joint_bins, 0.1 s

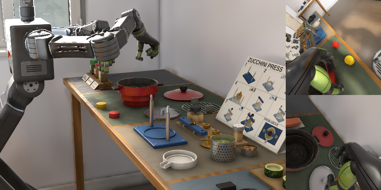R joints 95 56 -78 111 -102 73 -146, 498 -193 235, 0 1 -100, 92 38 0, 30, tips 16 16 107, 16 78 107, 6 43 75, -10 40 66, -21 39 59. L joints 78 37 -71 117 97 -69 -18, 356 17 160, 0 0 -100, 9 100 0, 67, tips 16 -6 124, 24 -88 125, 6 -88 125, -10 -40 66, -22 -39 60. Torso joints 436. Base. Camera -197 -1999 611, 34 90 -27, 94 -35 -1

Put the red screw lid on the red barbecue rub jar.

128 128 128 128 128 128 128 80 128 128 128 128 128 128 128 128 128 128 128 128 128 128 128 129 114 121 130 103 131 164 177 128 128 128 128 128 128 128 128 128 128 128 128 128 128 128 128 128 128 128
